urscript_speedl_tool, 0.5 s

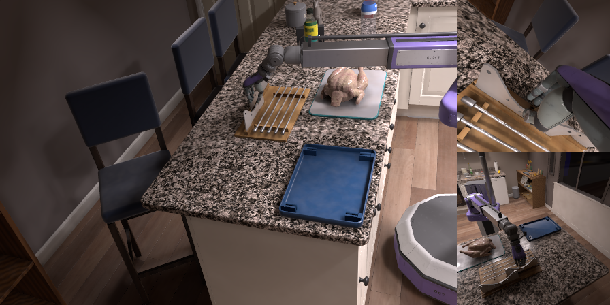R -45 957 1637, 0 100 0, -93 0 36, 17, tips 15 31 122, 21 64 123, 4 63 123, -12 64 120, -27 66 108. Base. Camera 1072, -9 59 80, 99 16 0

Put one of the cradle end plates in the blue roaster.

speedl(in_tool([-0.011, 0.013, 0.087, 0.00, 0.00, 0.02]), a=5)
rq_move(208)
set_thumb([0.000, 0.000, 0.000])
set_index([0.000, 0.000, 0.000])
set_middle([0.000, 0.000, 0.000])
set_ring([0.000, 0.000, 0.000])
set_little([0.000, 0.000, 0.000])
set_base([0.000, 0.000, 0.000])
